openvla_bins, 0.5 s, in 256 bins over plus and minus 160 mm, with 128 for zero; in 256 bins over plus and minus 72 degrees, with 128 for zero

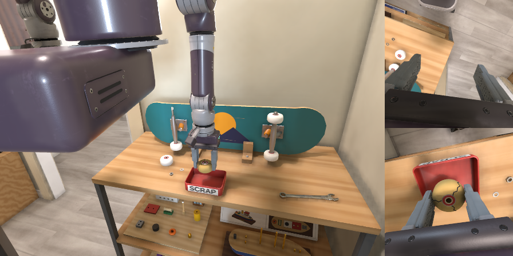R 44 124 710, 6 91 41, -95 -7 30, 52. L -389 -101 632, 6 91 41, -99 0 15, 94. Base. Camera 495, -6 -91 -41

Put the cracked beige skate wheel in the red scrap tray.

128 139 132 128 128 128 115 128 128 128 128 128 128 255 128 128 128
